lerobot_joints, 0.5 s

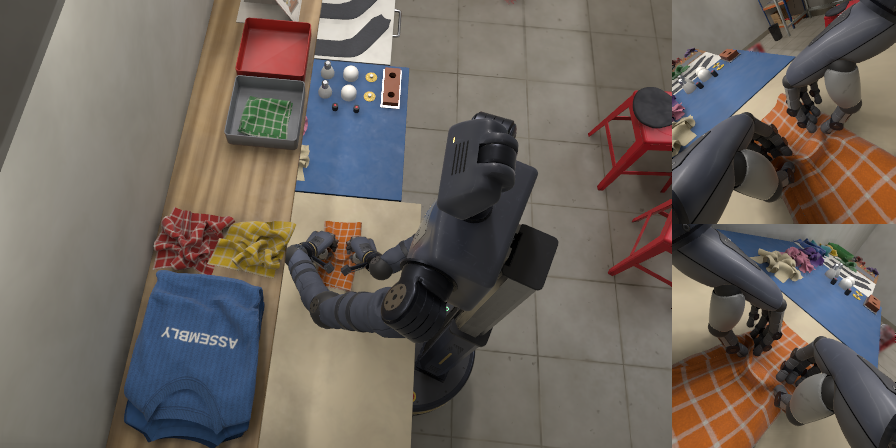R joints -10 0 -48 71 -54 -71 123, 310 -52 15, 20 7 -98, 64 -77 7, 8, tips 17 43 119, 21 63 123, 4 69 124, -12 69 122, -28 71 109. L joints 33 5 -76 39 101 -46 -86, 380 -30 15, -19 -7 -98, 5 100 -8, 8, tips 17 -41 119, 21 -62 123, 4 -67 124, -12 -68 121, -28 -69 109. Torso joints 931. Base. Camera 97 559 1784, 16 -36 -92, -90 -44 1
{"right_j1.pos": -10.1, "right_j2.pos": -0.2, "right_j3.pos": -48.1, "right_j4.pos": 71.4, "right_j5.pos": -54.2, "right_j6.pos": -70.7, "right_j7.pos": 122.9, "right_grip.pos": 8, "right_thumb_x.pos": 16.8, "right_thumb_y.pos": 42.7, "right_thumb_z.pos": 119.0, "right_index_x.pos": 20.7, "right_index_y.pos": 63.0, "right_index_z.pos": 123.1, "right_middle_x.pos": 4.0, "right_middle_y.pos": 68.6, "right_middle_z.pos": 123.8, "right_ring_x.pos": -12.2, "right_ring_y.pos": 69.3, "right_ring_z.pos": 121.5, "right_little_x.pos": -28.0, "right_little_y.pos": 70.6, "right_little_z.pos": 109.2, "left_j1.pos": 33.1, "left_j2.pos": 5.2, "left_j3.pos": -76.0, "left_j4.pos": 38.8, "left_j5.pos": 101.0, "left_j6.pos": -46.1, "left_j7.pos": -86.4, "left_grip.pos": 9, "left_thumb_x.pos": 17.1, "left_thumb_y.pos": -41.4, "left_thumb_z.pos": 119.4, "left_index_x.pos": 21.0, "left_index_y.pos": -62.4, "left_index_z.pos": 123.0, "left_middle_x.pos": 4.1, "left_middle_y.pos": -66.8, "left_middle_z.pos": 123.8, "left_ring_x.pos": -12.2, "left_ring_y.pos": -68.4, "left_ring_z.pos": 121.4, "left_little_x.pos": -28.1, "left_little_y.pos": -69.1, "left_little_z.pos": 109.4, "t1.pos": 931.1, "forward.pos": 0.0, "left.pos": 0.0, "turn_left.pos": 0.0}

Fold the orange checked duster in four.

{"right_j1.pos": -9.7, "right_j2.pos": -0.8, "right_j3.pos": -48.6, "right_j4.pos": 69.5, "right_j5.pos": -56.0, "right_j6.pos": -71.0, "right_j7.pos": 124.5, "right_grip.pos": 1, "right_thumb_x.pos": 16.8, "right_thumb_y.pos": 44.9, "right_thumb_z.pos": 119.0, "right_index_x.pos": 20.7, "right_index_y.pos": 58.5, "right_index_z.pos": 122.8, "right_middle_x.pos": 4.1, "right_middle_y.pos": 62.6, "right_middle_z.pos": 123.7, "right_ring_x.pos": -13.0, "right_ring_y.pos": 61.5, "right_ring_z.pos": 121.5, "right_little_x.pos": -27.9, "right_little_y.pos": 63.6, "right_little_z.pos": 109.2, "left_j1.pos": 32.7, "left_j2.pos": 4.6, "left_j3.pos": -74.4, "left_j4.pos": 36.5, "left_j5.pos": 102.6, "left_j6.pos": -47.5, "left_j7.pos": -89.8, "left_grip.pos": 6, "left_thumb_x.pos": 16.3, "left_thumb_y.pos": -38.8, "left_thumb_z.pos": 121.6, "left_index_x.pos": 21.0, "left_index_y.pos": -59.5, "left_index_z.pos": 123.5, "left_middle_x.pos": 4.1, "left_middle_y.pos": -61.7, "left_middle_z.pos": 124.2, "left_ring_x.pos": -12.5, "left_ring_y.pos": -59.1, "left_ring_z.pos": 121.4, "left_little_x.pos": -27.4, "left_little_y.pos": -60.9, "left_little_z.pos": 109.4, "t1.pos": 931.0, "forward.pos": 0.2, "left.pos": 0.0, "turn_left.pos": 0.0}
